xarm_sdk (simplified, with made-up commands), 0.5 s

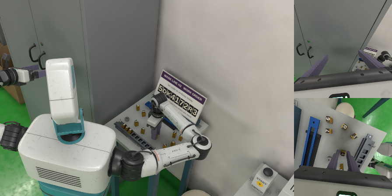R 451 -263 33, 0 0 -100, -95 30 0, 30. L 392 256 404, 85 -38 -37, -26 -90 34, 128. Base. Camera -614 -406 1405, 68 13 -72, 24 -97 5
right.set_servo_cartesian([450.8, -262.8, 33.1, -179.9, -0.2, -107.6])
right.set_gripper_position(202)
left.set_servo_cartesian([392.0, 256.4, 404.2, 137.2, -59.9, 22.6])
left.set_gripper_position(850)
base.move(0.0, 0.0, 0.0)

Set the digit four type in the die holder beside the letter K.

right.set_servo_cartesian([450.8, -262.7, 27.8, -179.9, -0.1, -107.1])
right.set_gripper_position(3)
left.set_servo_cartesian([392.0, 256.5, 404.2, 137.1, -59.9, 22.6])
base.move(-0.2, 0.0, 0.0)
